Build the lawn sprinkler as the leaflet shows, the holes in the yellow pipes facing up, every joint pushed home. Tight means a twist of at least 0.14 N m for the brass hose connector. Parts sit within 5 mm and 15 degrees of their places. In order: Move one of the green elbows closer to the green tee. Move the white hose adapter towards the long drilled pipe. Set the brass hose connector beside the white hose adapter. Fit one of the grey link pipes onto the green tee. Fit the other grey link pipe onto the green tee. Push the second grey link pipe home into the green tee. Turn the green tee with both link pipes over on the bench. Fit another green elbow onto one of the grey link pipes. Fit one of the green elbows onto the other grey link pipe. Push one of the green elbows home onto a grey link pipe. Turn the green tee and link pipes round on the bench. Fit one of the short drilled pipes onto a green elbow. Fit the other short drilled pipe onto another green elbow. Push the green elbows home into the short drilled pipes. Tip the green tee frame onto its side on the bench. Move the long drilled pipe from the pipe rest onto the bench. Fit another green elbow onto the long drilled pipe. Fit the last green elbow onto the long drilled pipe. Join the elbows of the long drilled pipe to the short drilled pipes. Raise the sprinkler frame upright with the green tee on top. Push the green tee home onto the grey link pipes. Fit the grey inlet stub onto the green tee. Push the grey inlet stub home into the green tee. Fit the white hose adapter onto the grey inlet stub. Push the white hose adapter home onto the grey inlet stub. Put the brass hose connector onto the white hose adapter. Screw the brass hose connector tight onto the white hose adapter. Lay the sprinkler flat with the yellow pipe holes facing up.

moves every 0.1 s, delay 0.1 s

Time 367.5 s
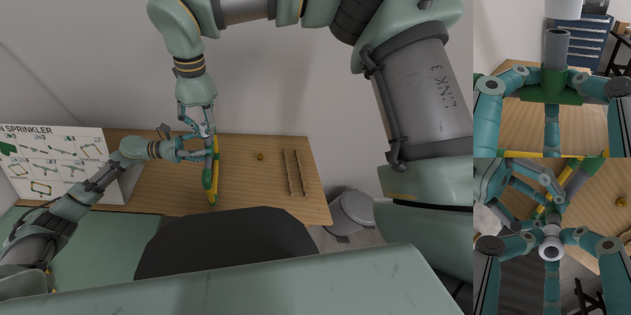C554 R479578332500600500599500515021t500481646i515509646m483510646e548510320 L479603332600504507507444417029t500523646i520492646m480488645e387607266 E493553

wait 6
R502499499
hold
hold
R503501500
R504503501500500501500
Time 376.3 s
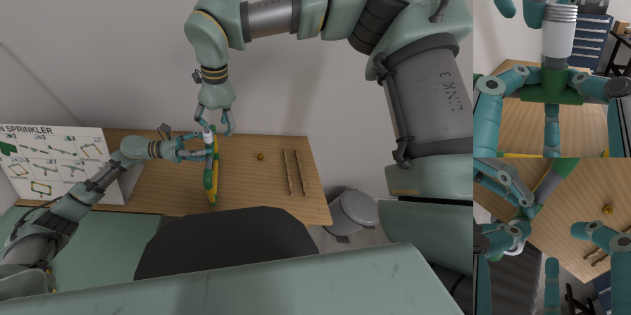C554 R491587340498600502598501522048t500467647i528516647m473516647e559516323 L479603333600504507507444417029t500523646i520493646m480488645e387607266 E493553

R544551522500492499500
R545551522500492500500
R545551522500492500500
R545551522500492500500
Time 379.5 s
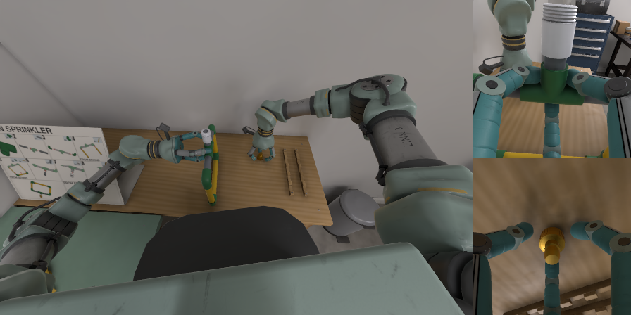C554 R529649361500600500589500546048t500468647i528516647m473516647e582555328 L478603332600504507508444418029t500523646i520493646m480488645e387606266 E493553

hold
hold
hold
Rt500504500i496498500m504498500
Rt500505500
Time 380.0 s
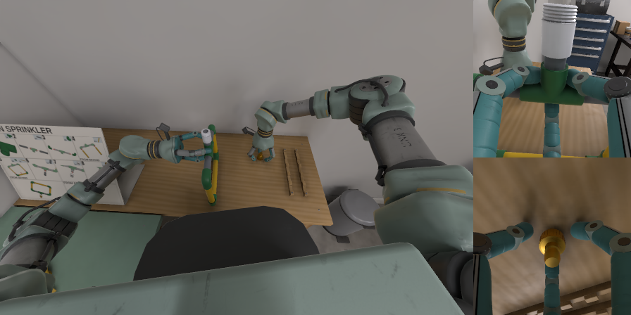C554 R529649361500600500589500546048t500468647i528516647m473516647e581555328 L478603332600504507508444418029t500523646i520493646m480488645e387606266 E493553

Rt500505500i496498500m504497500
Rt500505500i496498500m504497500
Rt500505500i496498500m504497500
Rt500505500i496498500m505498500
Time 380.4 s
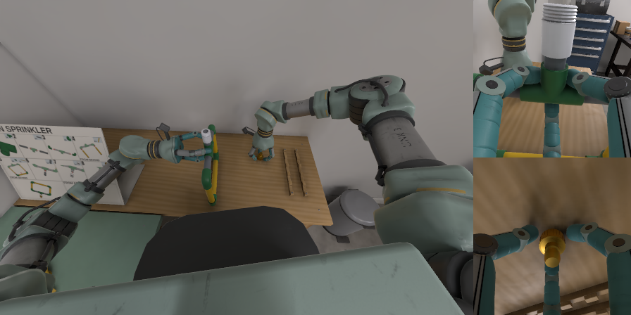C554 R529649361500600500589500546035t500475647i523513647m478513647e581555328 L478603333600504507508444418029t500523646i520493646m480488645e387606266 E493553

Rt500505500i496498500m505498500
Rt500505500i496497500m505498500
Rt500505500i496497500m502499500
Rt500503499i497498499m504497498
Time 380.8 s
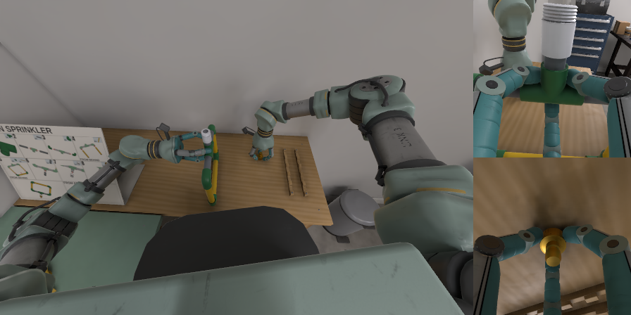C554 R529649361500600500589500546026t500480647i519511647m482511647e581555328 L478603333600504507508444418029t500523646i520493646m480488645e387606266 E493553

Rt500508496i489494494m512492494
Rt500512494i485492491m516490491 Lt499467480m540525464
Ri486492492
Ri487493494m515491492
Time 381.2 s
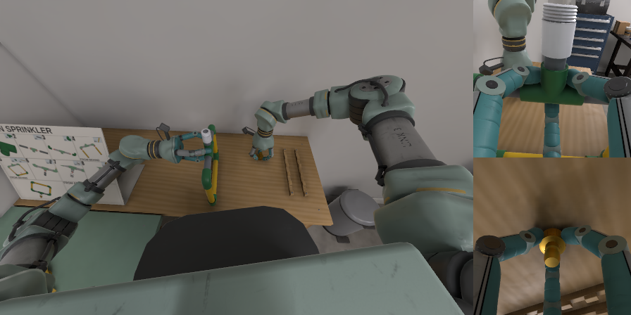C554 R529649361500600500589500546024t500481647i517510646m483510647e581555328 L478603332600504507508444418029t500523646i520493646m480488645e387606266 E493553

hold
hold
R501496499
R501484499
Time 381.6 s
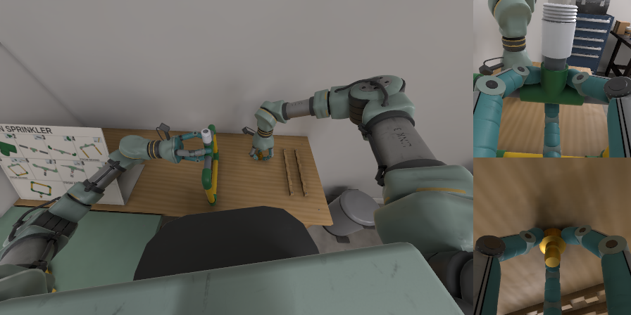C554 R529649361500600500589500546024t500481646i517510646m483511646e581555328 L478603332600504507508444418029t500523646i520493646m480488645e387606266 E493553

R500470499
R498456498500498500500
R495450495499495500500
R488449492500489500500
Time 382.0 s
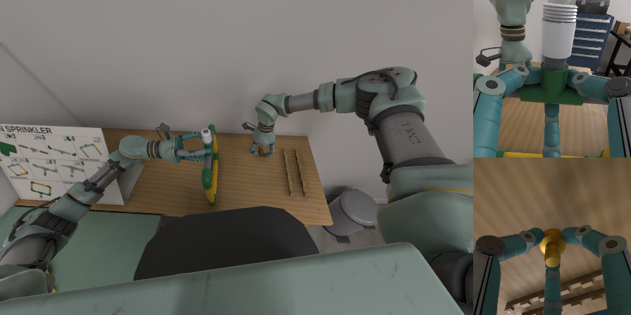C554 R529639361500600500588500547024t500481646i517510646m483511646e583548327 L478603332600504507508444418029t500523646i520493646m480488645e387606266 E493553

R481452488500483500500
R476457485500478500500
R473461484499476500500m514490493
R472463483499475500500
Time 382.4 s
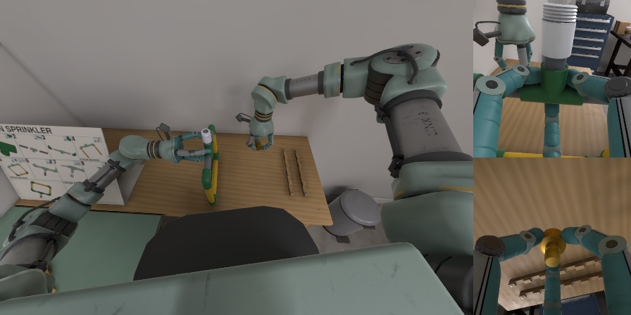C554 R523626358500600500579500562024t500481646i517510646m483511646e582541327 L478603333600504507508444418029t500523646i520493646m480488645e387606266 E493553

R471463483499475500500
R472464483500475500500
R472464483500475500500
R473464483500475500500
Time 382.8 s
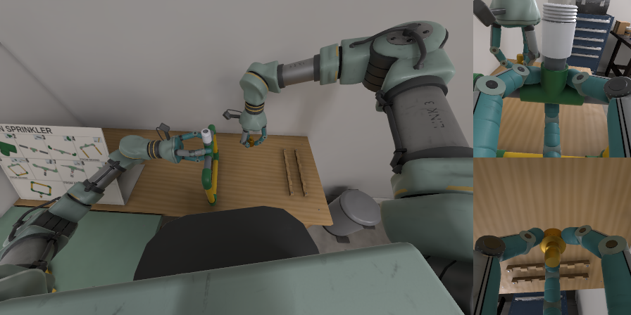C554 R514615353500600499559501580024t500481646i517510646m483510647e576533327 L478603333600504507508444418029t500523646i520493646m480488645e387606266 E493553

R472464483499474500500
R472463483499474500500
R472464483499474500500
R472464483500475500500
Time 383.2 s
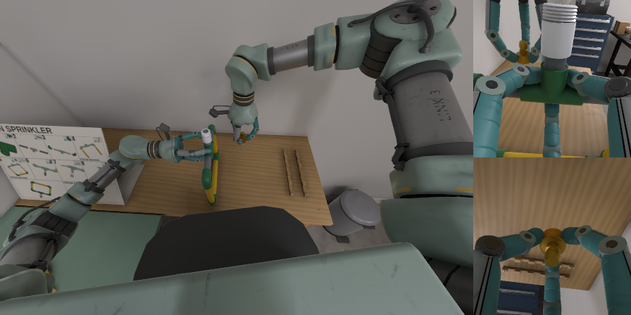C554 R506604348500600499535501594024t500481646i517510646m483510647e570526326 L478603333600504507508444418029t500523646i520493646m480488645e387606266 E493553

R472464483500475500500
R472464483500475500500
R472464483500475501500
R473464483499475501500
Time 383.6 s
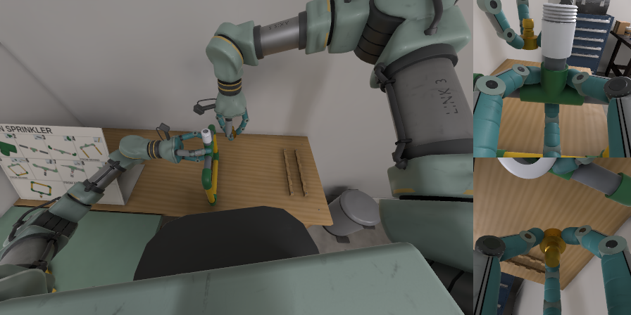C554 R496592342501600499505501600024t500481646i517510646m483510647e561517324 L478603333600503507507444418029t500523646i520493646m480488645e387606266 E493553

R473464483499475501500
R473463483499475500500
R473464483500475500500
R473465484500475500500
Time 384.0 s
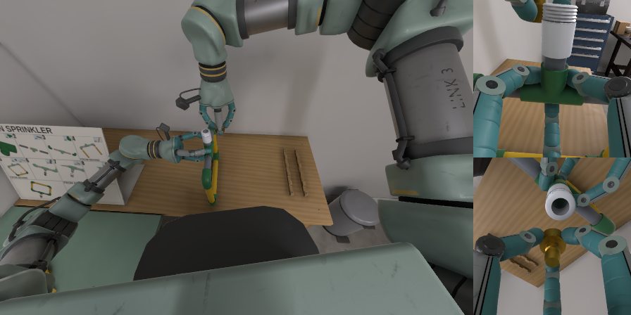C554 R488582338500600498481502598024t500481646i517510646m483510647e556512322 L478603333600503507507444418029t500523646i520493646m480488645e387606266 E493553

R475469484500477500500
R480479487500481501500
R486492490500487501500
R493504494
